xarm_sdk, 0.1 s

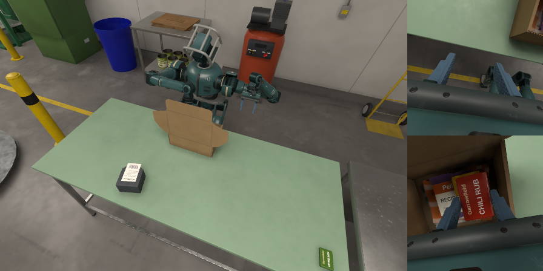R 484 48 973, 37 0 -93, 0 -100 0, 54. L 277 396 1012, 37 1 -93, 0 -100 -1, 70. Base. Camera 1320 473 1857, -64 -23 -74, -36 93 2
right.set_servo_cartesian([484.5, 48.3, 973.0, -180.0, -21.9, -0.2])
right.set_gripper_position(418)
left.set_servo_cartesian([276.7, 395.9, 1011.7, -179.5, -22.0, -0.3])
left.set_gripper_position(540)
base.move(0.0, 0.0, 0.0)

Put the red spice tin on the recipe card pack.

right.set_servo_cartesian([487.1, 99.3, 963.9, -179.8, -22.2, -0.1])
right.set_gripper_position(346)
left.set_servo_cartesian([276.8, 395.9, 1011.5, -179.5, -22.0, -0.3])
base.move(0.0, -0.1, 0.0)
